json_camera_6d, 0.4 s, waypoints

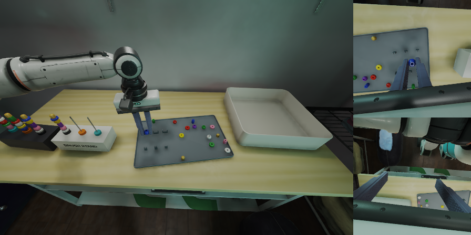R 292 94 117, 0 72 70, -99 -8 8, 128. L -116 52 492, 1 71 70, -99 11 -11, 19. Base. Camera 504, 0 -72 -70
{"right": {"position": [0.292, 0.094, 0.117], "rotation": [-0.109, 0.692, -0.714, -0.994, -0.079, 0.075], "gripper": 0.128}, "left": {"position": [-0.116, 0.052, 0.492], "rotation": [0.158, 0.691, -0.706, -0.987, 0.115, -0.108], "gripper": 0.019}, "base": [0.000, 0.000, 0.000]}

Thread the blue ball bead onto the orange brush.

{"right": {"position": [0.292, 0.095, 0.117], "rotation": [-0.109, 0.694, -0.712, -0.994, -0.078, 0.076], "gripper": 0.128}, "left": {"position": [-0.205, 0.015, 0.470], "rotation": [0.151, 0.697, -0.701, -0.989, 0.106, -0.108], "gripper": 0.001}, "base": [-0.001, 0.000, 0.000]}
